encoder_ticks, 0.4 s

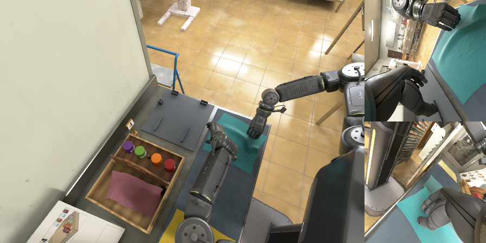R joints 62 88 -90 117 117 -55 -85, 323 -306 18, 0 1 -100, -9 100 1, 14, tips 12 27 104, 18 55 106, 3 52 105, -11 53 103, -23 54 92. L joints 85 11 -96 98 48 -48 9, 503 -142 111, 50 2 -87, -9 100 -3, 50, tips 13 -8 104, 18 -70 105, 3 -71 105, -11 -71 102, -23 -73 92. Torso joints 757. Base. Camera 391 239 857, 29 -44 -85, -86 -51 -3
2758,3054,1025,3381,3381,1421,1084,14,12,27,104,18,55,106,3,52,105,-11,53,103,-23,54,92,3010,2172,953,3162,2597,1504,2148,50,13,-8,104,18,-70,105,3,-71,105,-11,-71,102,-23,-73,92,757,0,0,2048

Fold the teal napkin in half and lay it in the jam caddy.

2757,3055,1027,3362,3390,1411,1065,12,13,26,104,17,51,105,3,52,105,-11,53,103,-23,54,92,3010,2172,953,3161,2598,1504,2148,50,13,-8,104,18,-71,105,3,-70,105,-10,-71,102,-23,-73,92,757,0,0,2048
